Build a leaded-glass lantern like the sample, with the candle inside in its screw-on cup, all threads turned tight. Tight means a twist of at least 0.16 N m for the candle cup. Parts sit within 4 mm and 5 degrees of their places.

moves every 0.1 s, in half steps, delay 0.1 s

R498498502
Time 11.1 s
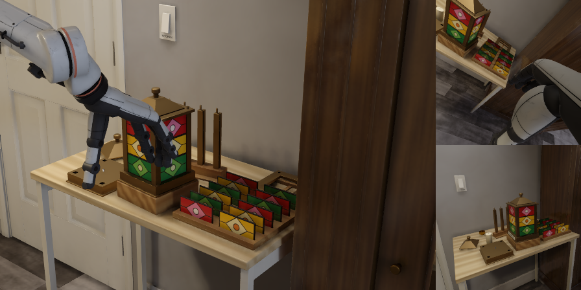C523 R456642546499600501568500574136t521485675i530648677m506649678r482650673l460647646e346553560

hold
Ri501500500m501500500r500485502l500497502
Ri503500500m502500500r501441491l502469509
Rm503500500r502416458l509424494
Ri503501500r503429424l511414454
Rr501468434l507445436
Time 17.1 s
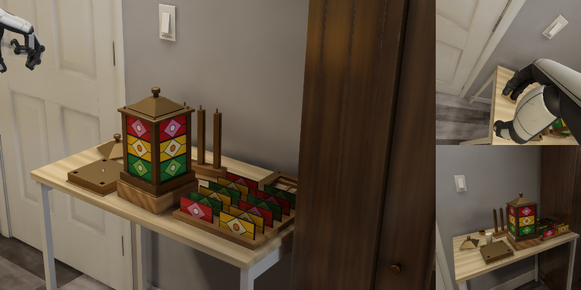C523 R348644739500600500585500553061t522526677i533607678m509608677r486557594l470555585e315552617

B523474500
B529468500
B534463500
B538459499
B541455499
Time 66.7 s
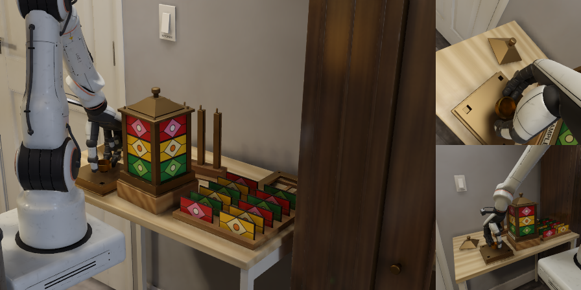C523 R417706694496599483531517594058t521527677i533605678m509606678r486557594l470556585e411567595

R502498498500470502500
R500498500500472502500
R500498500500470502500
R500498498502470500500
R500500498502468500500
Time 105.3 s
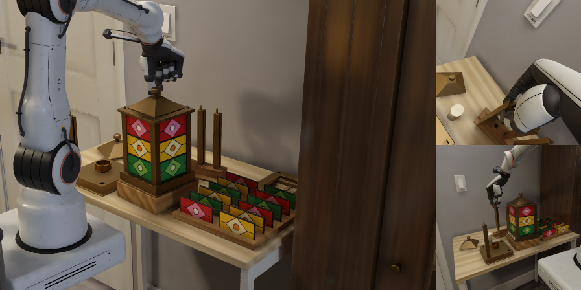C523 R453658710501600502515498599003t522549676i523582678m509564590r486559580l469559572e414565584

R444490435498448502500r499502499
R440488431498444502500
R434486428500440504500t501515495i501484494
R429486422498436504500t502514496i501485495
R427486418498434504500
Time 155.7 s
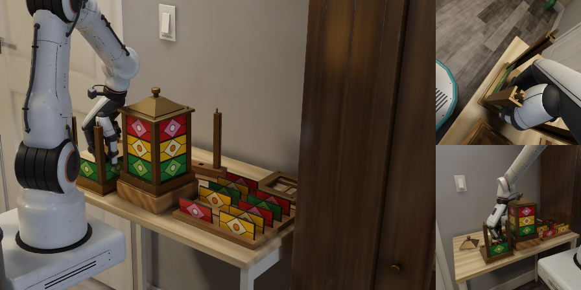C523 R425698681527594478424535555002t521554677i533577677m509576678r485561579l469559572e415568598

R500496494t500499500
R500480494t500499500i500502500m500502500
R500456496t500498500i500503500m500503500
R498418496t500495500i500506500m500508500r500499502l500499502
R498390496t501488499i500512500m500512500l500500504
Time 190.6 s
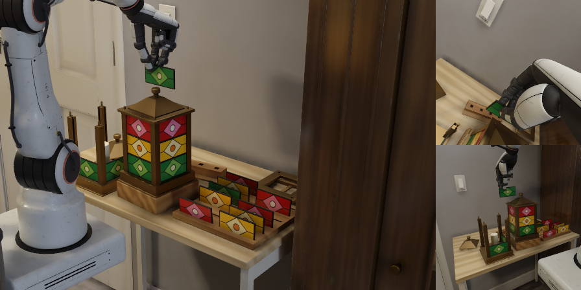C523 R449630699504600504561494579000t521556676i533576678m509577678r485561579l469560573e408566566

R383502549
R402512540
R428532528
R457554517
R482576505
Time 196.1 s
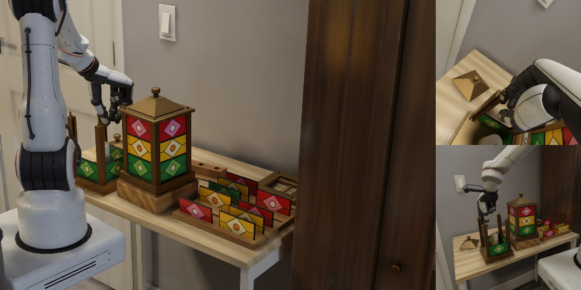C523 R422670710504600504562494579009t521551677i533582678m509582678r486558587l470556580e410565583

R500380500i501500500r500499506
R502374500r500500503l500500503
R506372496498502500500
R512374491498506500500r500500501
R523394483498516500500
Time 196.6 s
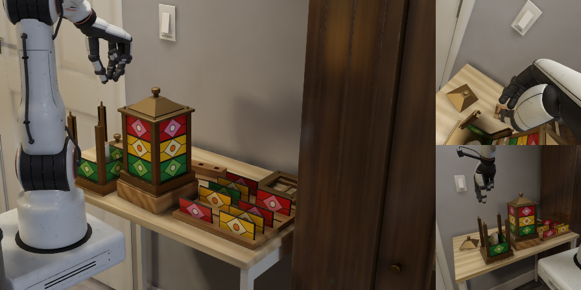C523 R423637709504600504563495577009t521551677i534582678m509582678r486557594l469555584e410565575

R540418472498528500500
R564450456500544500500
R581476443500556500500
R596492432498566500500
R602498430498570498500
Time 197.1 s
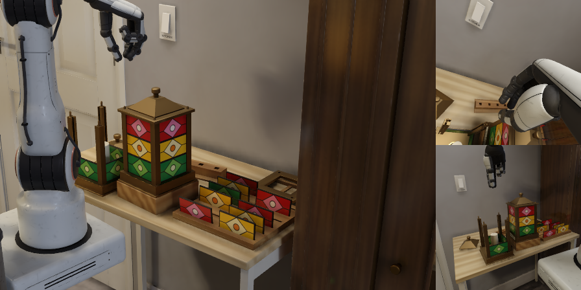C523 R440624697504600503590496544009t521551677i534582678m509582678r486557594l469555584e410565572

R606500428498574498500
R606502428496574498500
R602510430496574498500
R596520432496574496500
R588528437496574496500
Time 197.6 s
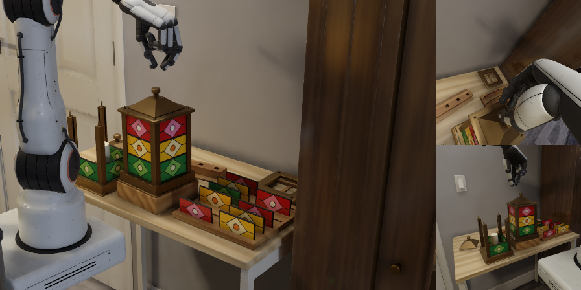C523 R466626678504600500598496478009t521551677i534582678m509582678r486557594l469555584e411565579

R585538439496574498500
R579548441496574498500
R573558444496574498500
R565568450496572498500
R559578452496574498500
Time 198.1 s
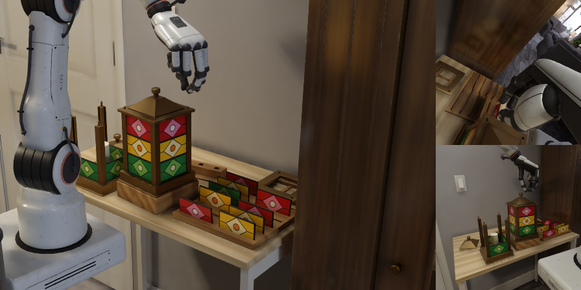C523 R486639664502600497562496422009t521551677i534582678m509582678r486557594l469555584e418567594

R553588455496574498500
R548596457496572498500
R540602460498572500500
R534608462498570500500
R534610464498570500500
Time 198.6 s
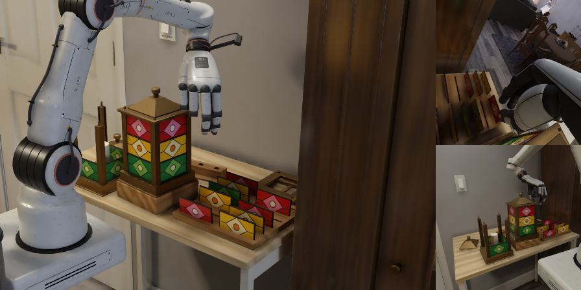C523 R498666653499600494498494400009t521551677i534582678m509582678r486557594l469555584e435575610

R534608464500570500500
R530598466502564500500
R524582471502554500500
R519564477502542498500
R513548483502530500500
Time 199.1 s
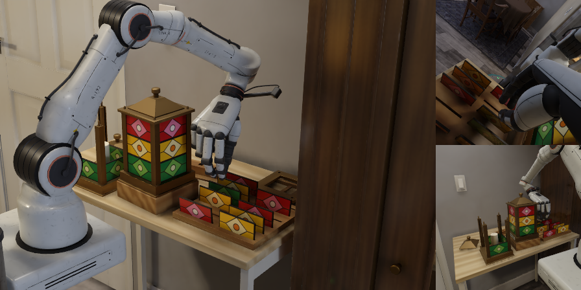C523 R505691645496600494445493417009t521551677i534582678m509582678r486557594l469555584e452586616

R507536490502516500500
R504528496
hold
R498502498
hold
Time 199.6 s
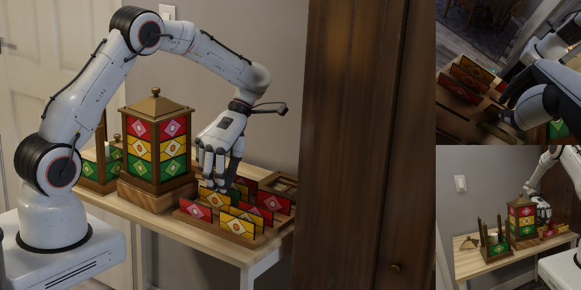C523 R506698644496600495439493421009t521551677i534582678m509582678r486557594l469555584e456589616

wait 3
R498498500
hold
hold
R498498498
hold
hold
R500512500500502500500
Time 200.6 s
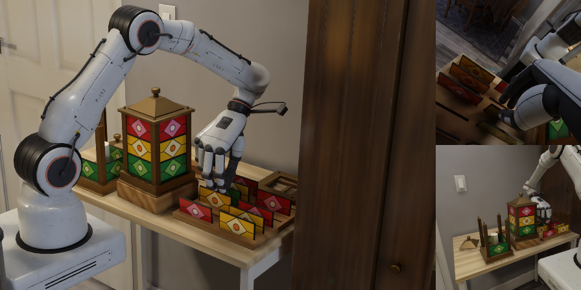C523 R506698644496600495439493421009t521551677i534582678m509582678r486557594l469555584e455588616

R500524500
R500530498
R498524498500500500500
R498514498
hold
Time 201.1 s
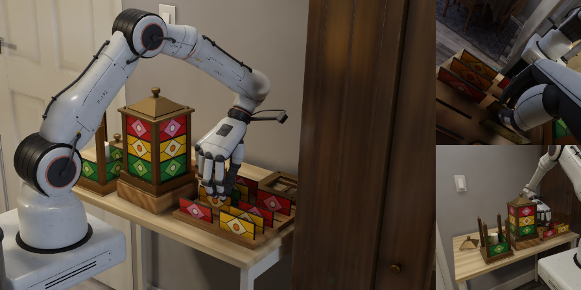C523 R506704645495600495438493422009t521551677i534582678m509582678r486557594l469555584e457591618

hold
hold
Rt500505500i500494500m500495500
hold
Rt500505500i499494500m500495500
Rt500501500i499498500
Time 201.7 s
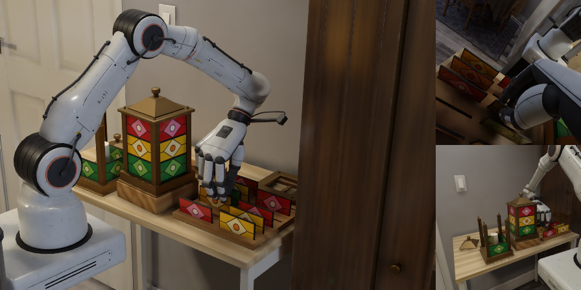C523 R506704644495600495439493421002t521554677i534577679m509578678r486557594l469555584e457591618

Rt501507497i499496498m500497498r500500499l501500499
Rt502515495i498493497m499494497r500500496l501501496
Rt502520493i498491496m499492496
Rr500500496l501501496
R500490498i498490497r500500496l501501497
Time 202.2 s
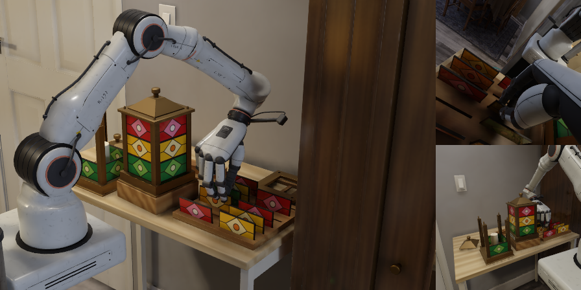C523 R506704644495600495439493421000t521556676i533576678m509577678r486557590l470556581e457591618

R500474498r500500496l501501497
R492462498500496500500r500501496l500501497
R480458497500490500500i498491496r500501496l500501497
R464450494500480500500
R449432491500470500500r500501496l500501497
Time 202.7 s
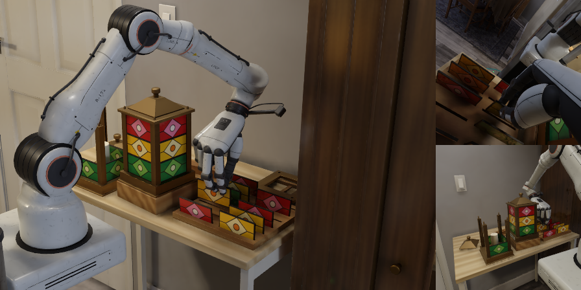C523 R503696644496600495443493418000t521556676i534576678m509577678r486558584l470558576e451585615

R437414488498462500500
R427400488498456500500
R419392487498454500500m499491496r499502498l500501498
R417390487498452500500
R419390487498452502500
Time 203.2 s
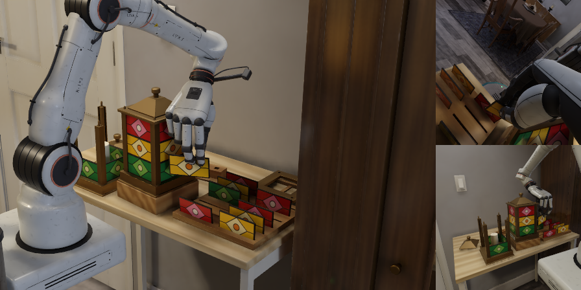C523 R487674641499600495474494404000t521556676i534576678m509577678r486559581l469559573e432572603

R421392487496452502500
R417394489496452502500
R414396495498452502500
R411408513498454500500
R404428540496458500500
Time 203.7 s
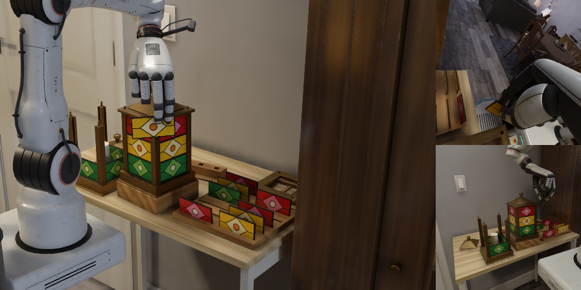C523 R462642639502600495524495403000t521556676i534576678m508577678r486560580l469560572e410565577

R402452568496460502500
R407474588498462504500
R422494603500462504500
R441510616500464502500
R459530621500464502500
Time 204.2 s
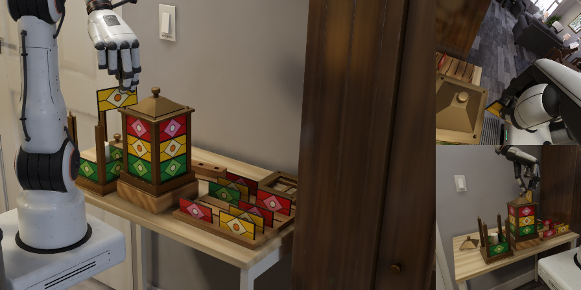C523 R439633660504600494558492419000t521556676i534576678m508577678r486560580l469560572e410566588

R473546618502466504500
R482552603504470504500
R491550581506476502500
R495540554506484502500
R498526530504492502500
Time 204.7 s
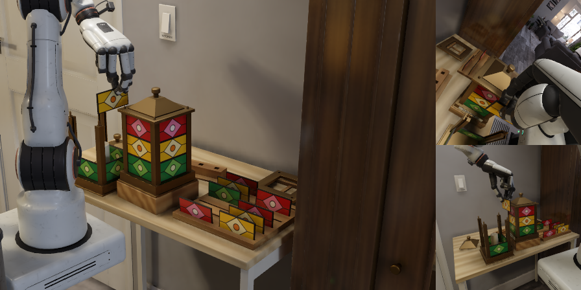C523 R433646687505600494577492437000t521556676i534576678m508577678r486560580l469560572e408570606

R499514514504496502500
R500506504
hold
hold
hold
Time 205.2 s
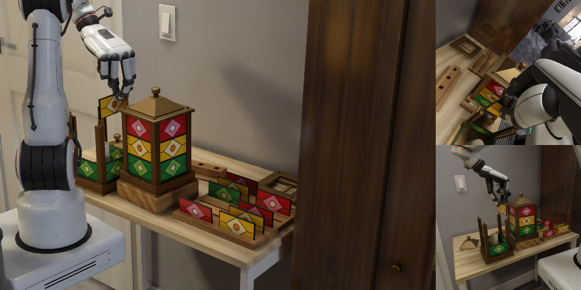C523 R432649690504600495579494439000t521556676i534576678m508577678r486560580l469560572e408571607

hold
hold
R504498496
hold
hold
hold
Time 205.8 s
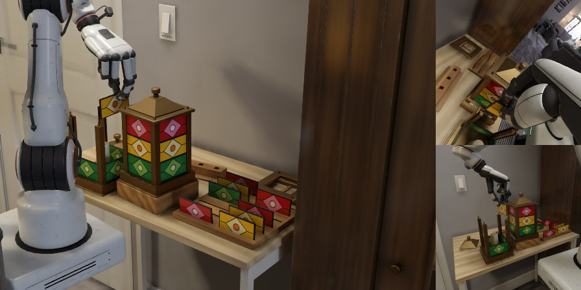C523 R433649690504600496579494439000t521556676i534576678m508577678r486560580l469560572e408570607

R502508500496502500500
R502518502494506500500
R502528502
R500530498498502500500
R500518496
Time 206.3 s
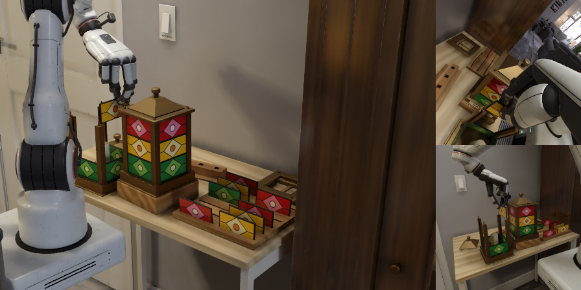C523 R433655691504600492577492436000t521556676i534576678m508577678r486560580l469560572e408572611

hold
hold
hold
hold
R500510498498500496500t501515495i498493498m500492496r500501499
R498522500491500490500t501513496i499494498m500493496
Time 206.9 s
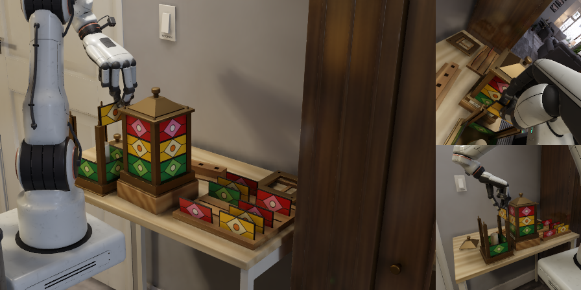C523 R433656690505600492577491437000t521556676i534576678m508577678r486560580l469560572e408572612

R494536502485500483500t500511496i499495498
R494544504481498477500t500510497m500494497
R496550502483498479500m500495497
R498550500487500485500t500509497
R500550498494500492500i499495498
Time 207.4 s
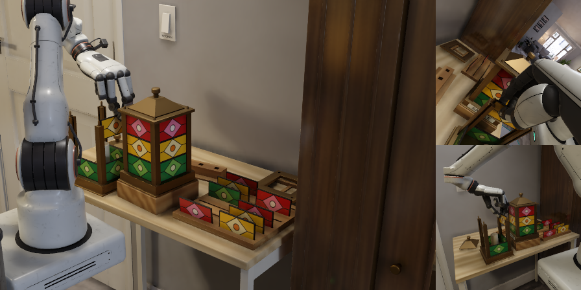C523 R433668691522595477574469440000t521556676i534577678m509578678r486561579l469560572e404580625

R500552498498500496500t500508497
R500552498t500507498
R500548498i499495499
R500538498
R500526498
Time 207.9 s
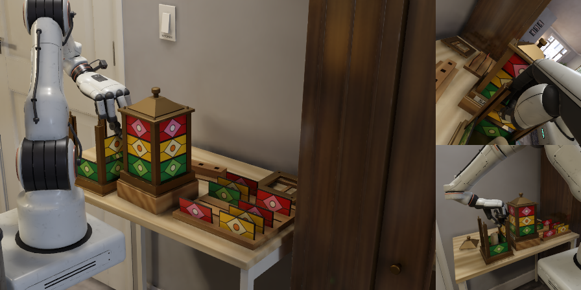C523 R433682691524594476573466440000t520556676i534577679m509578678r486561579l469560572e403584631

R500512496
hold
hold
hold
Rt500504499i499498499m500497499
Rt501500500i500499500m500500501
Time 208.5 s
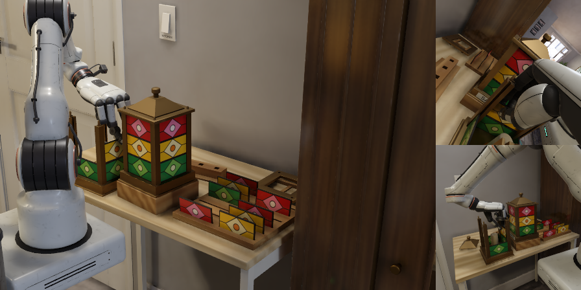C523 R433683691524594476573467440000t520555676i534577679m509578678r486561579l469560572e403584631

Rt500499500i500501500m500501500
R500496498t500498500i500502500m500502499
R500486498t500498500i500502500m500502499
R498476498t500497500i500503500m500503500
R486466497500498500500t500498500m500502500
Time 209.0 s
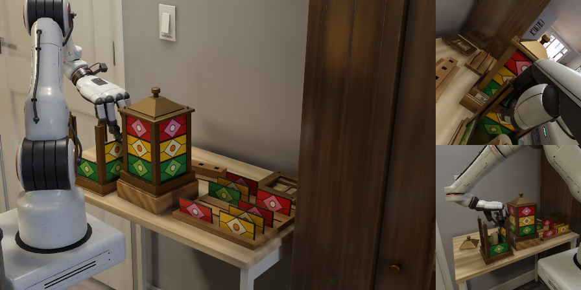C523 R432681691524594476573467440007t521552677i534579679m510581678r486561579l469560572e403583630

R470460496500494500500t500499500i500503500r500499502l500499502
R462444504500490500500l501496504
R467432516500486500500i500501499r500497509l500498506
R492428537500480502500r500498506l502497505
R517432553500476502500t501500500m499500500l501499507
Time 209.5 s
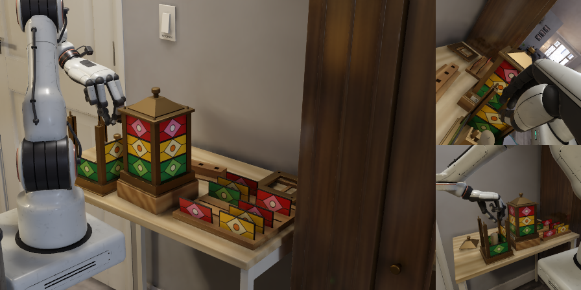C523 R425665695525595480580468449009t521551677i534582678m510582678r486558586l469557578e400580625

R543450552500472500500r500498505l501499506
R563472542500468500500
R588492531502462502500r500499504l501500503
R609506522504458502500r500500502
R623516511504456504500r500501502
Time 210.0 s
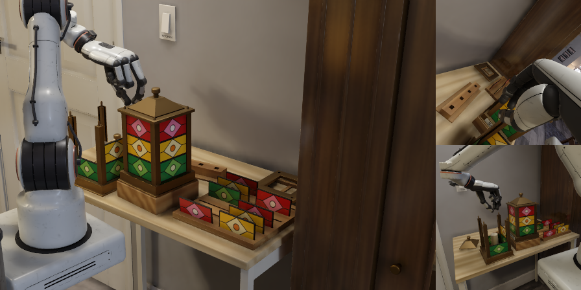C523 R445659707529595488592469477010t521551677i534582678m509582678r486556592l470555584e406576619

R628520502504454506500r500501502
R629520482504454506500
R628520462504454508500
R619516441504458508500
R614516427504460508500
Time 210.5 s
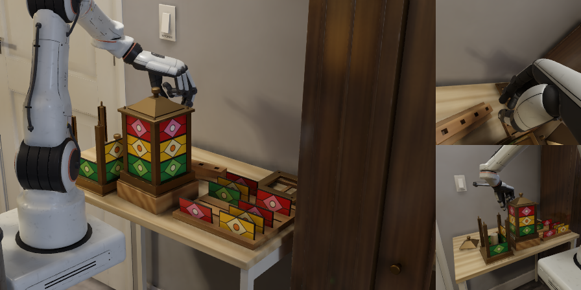C523 R479665702523597499596477516010t522551677i534582678m509582678r486557594l470555585e415568599

R607518420502460508500
R599522418500460508500
R584522421500464506500
R568522428500470506500
R556522437500474504500
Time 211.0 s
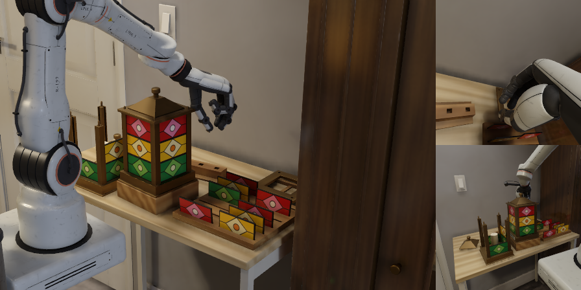C523 R502672683513599505586486549010t522551677i534582678m509582678r486557594l470555585e415565583

R543518451500480502500
R532512460500484500500
R526510466500486500500
R520510471500490500500
R518510473500490500500
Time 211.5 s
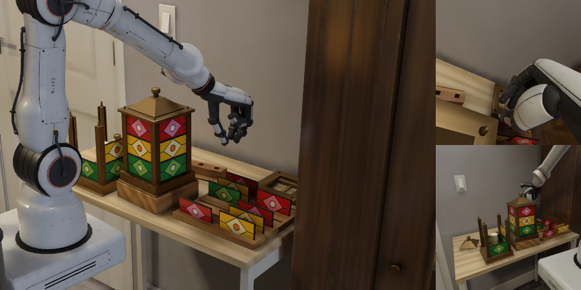C523 R511676673510599507578488562010t522551677i534582678m509582678r486557594l470555585e416565582

R517510475500490500500
R517510475500492500500
R516510473498492500500
R516512471498490502500
R514512469500490502500
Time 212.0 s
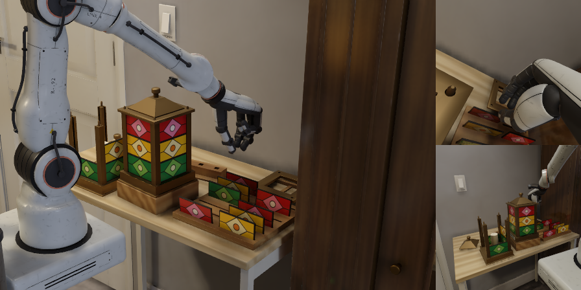C523 R515679666508599507572489569010t522551677i534582678m509582678r486557594l470555585e418566582

R516516463500490502500
R517522453498488500500
R521528443498488500500
R518534431498488502500
R517544409496490504500
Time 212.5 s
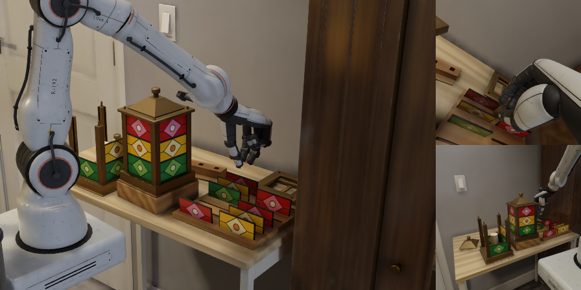C523 R520686653506600508564490576010t522551677i534582678m509582678r486557594l470555585e422566582

R512550399496492504500
R507546409496494502500
R504536432
R502528460
R501516482
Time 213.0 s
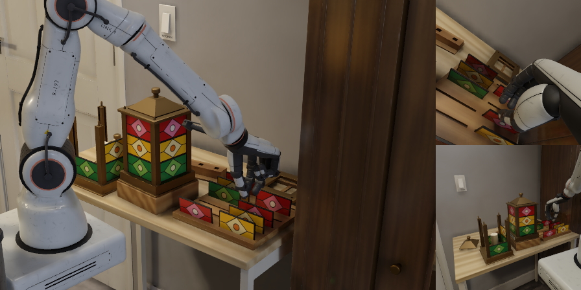C523 R522697632504600507561492579010t522551677i534582678m509582678r486557594l470555585e428567581

R500506494
hold
hold
hold
hold
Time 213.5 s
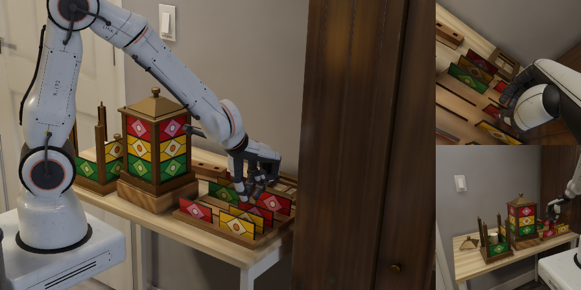C523 R522698632504600506561493579010t522551677i534582678m509582678r486557594l470555585e429567581

R498500500
R496500500
hold
hold
R498512500498500502500
R498524500
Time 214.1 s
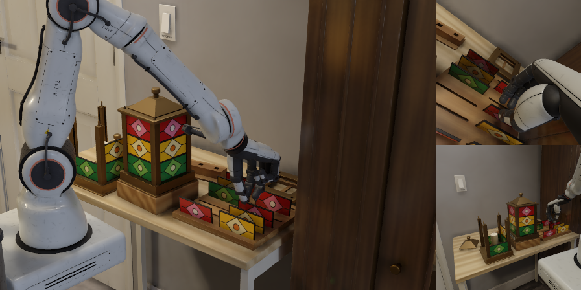C523 R522698632504600506561493579010t522551677i534582678m509582678r486557594l470555585e429567581

R498528500
R498524498
R498514498
hold
R500498500
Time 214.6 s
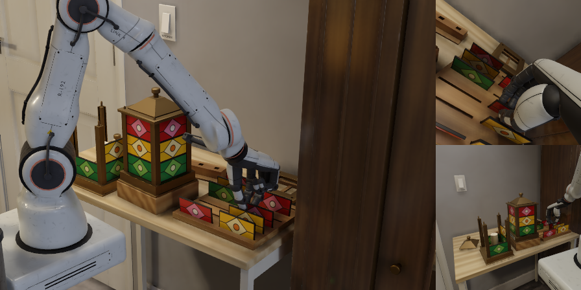C523 R522704632503600505561494579010t522551677i534582678m509582678r486557594l470555585e433568582

hold
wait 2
Rt500505500i499495500m500495500
hold
Rt500505500i500495500m500495500
Rt499500500i500495500m500498500
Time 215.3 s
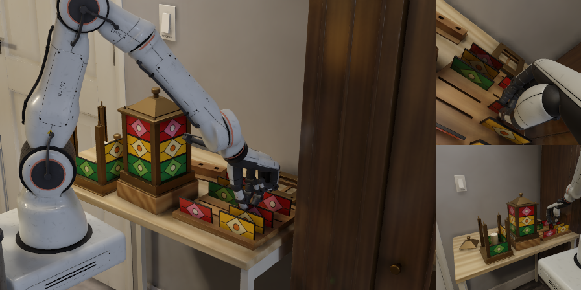C523 R522704632503600505561494579002t522555677i534578678m509578678r486557594l470555585e433568582

Rt500504498i500498499m500498499
Rt501512496i499496498m500495497r500501496l500501497
Rt502520493i498494497m500493496r500500496l501500496
Ri498493497m499492496r500500496l501501496
R498490500i498492497m499492496r500500496l501501496
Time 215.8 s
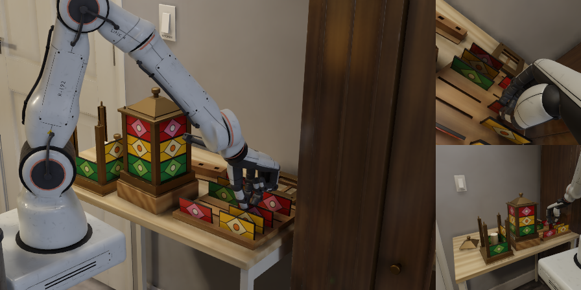C523 R522704632503600505561494579000t522557676i534577678m509577678r486557590l470556581e433568582

R500476500r500500496
R496464506500502500500r500501496l500501497
R489462519500508500500r500501496l500501497
R482462531500512500500
R478458539500516500500r499501496l500501497
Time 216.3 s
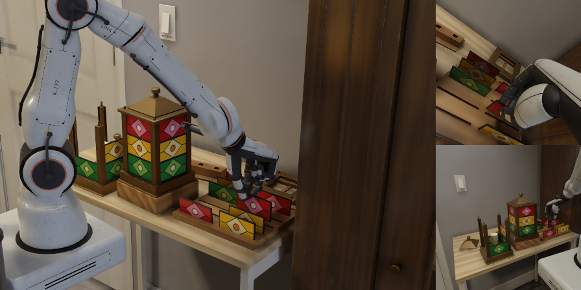C523 R520696636503600505565494576000t521557676i534577678m509577677r486558584l470558576e425566581

R476454541500518500500
R478456539500516500500r499501497l500501497
R482464533500514500500
R484466531500512500500r500502498
R484466531500512500500
